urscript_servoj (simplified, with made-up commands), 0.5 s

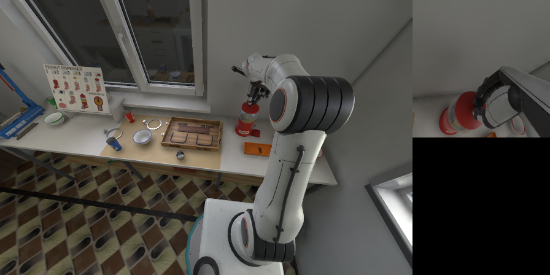R joints -3 23 88 -49 54 50, 745 -42 1059, 0 1 -100, 75 -66 0, 22, tips 22 45 176, 34 88 178, 9 88 178, -14 60 79, -31 60 72. Torso joints 529. Base. Camera 17 165 1589, 61 7 -79, 11 -99 0
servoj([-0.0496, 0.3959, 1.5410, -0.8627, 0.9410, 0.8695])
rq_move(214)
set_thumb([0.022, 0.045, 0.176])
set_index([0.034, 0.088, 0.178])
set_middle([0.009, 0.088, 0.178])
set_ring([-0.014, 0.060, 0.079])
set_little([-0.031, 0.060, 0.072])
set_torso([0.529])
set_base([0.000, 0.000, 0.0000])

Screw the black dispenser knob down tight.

servoj([-0.1313, 0.6422, 1.1659, -1.1562, 1.6600, 1.2182])
set_thumb([0.022, 0.044, 0.176])
set_index([0.034, 0.089, 0.178])
set_ring([-0.014, 0.061, 0.079])
set_base([0.000, 0.000, -0.0001])
